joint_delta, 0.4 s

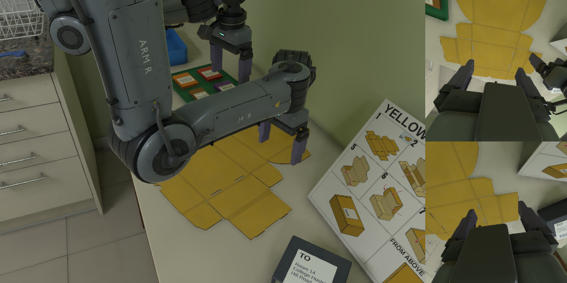R joints -4 -1 -2 95 -35 -91 37, 395 -185 942, 0 0 -100, 0 -100 0, 94. L joints 8 -3 -38 101 9 -109 30, 392 0 1062, 0 0 -100, 0 -100 0, 94. Torso joints 671. Base. Camera -103 -580 1461, 47 62 -63, 79 -61 -1

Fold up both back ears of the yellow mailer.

R503506494487503511503460 L479515524502497523477460
